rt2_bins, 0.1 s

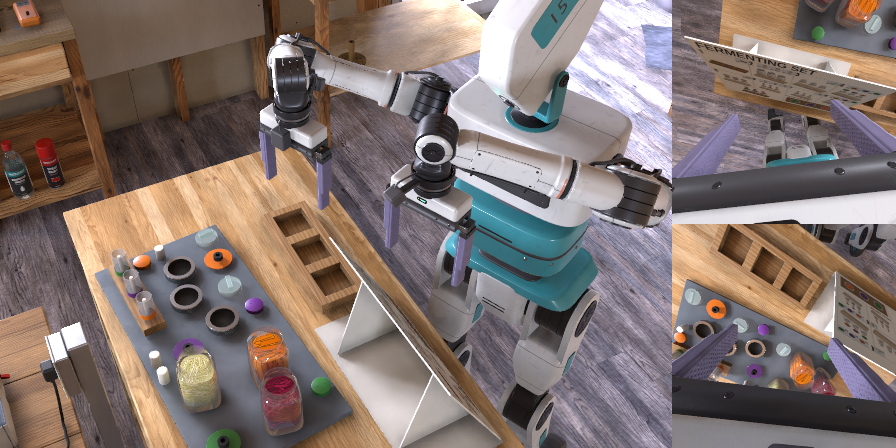R 410 -306 337, 0 0 -100, 0 100 0, 128. L 440 20 375, 0 0 -100, 0 -100 0, 128. Base. Camera 1266 529 1374, -55 -47 -69, -64 76 -1

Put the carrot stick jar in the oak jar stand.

0 128 128 128 128 128 128 0 128 128 128 128 128 128 0 128 128 136
